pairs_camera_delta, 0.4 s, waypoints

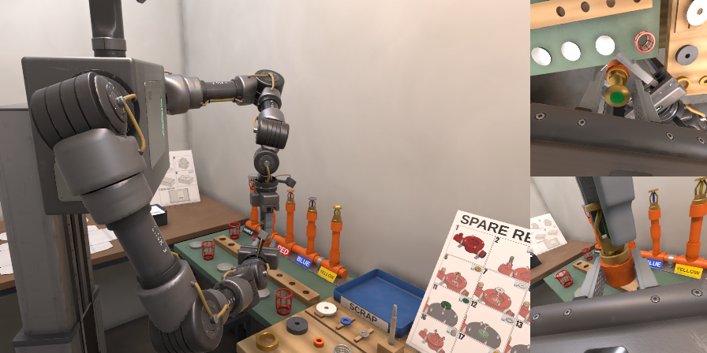R 1 201 1139, 19 -25 95, 98 5 -18, 37. L 3 156 1116, 0 97 25, 27 24 -93, 38. Base. Camera 668, 1 -97 -25

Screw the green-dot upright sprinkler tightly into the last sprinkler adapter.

R: position x=+2 y=-1 z=+0 rotation rx=+0.1 ry=+0.1 rz=+0.0 grip=-6 | L: position x=-1 y=+0 z=+0 rotation rx=-0.1 ry=-0.2 rz=-0.2 | base forward=+0 left=+0 turn_left=+0.0
